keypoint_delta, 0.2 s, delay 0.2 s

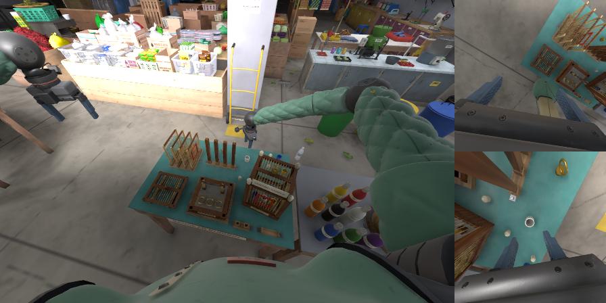R 144 753 723, 0 100 0, -34 0 94, 52. L -558 343 469, 0 100 0, 99 0 12, 110. Base. Head -7 49. Camera 1682, 0 76 65, 100 0 0

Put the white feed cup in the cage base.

R515599502499501502499500502 L500500500499500500499500500 B500500500 E501500
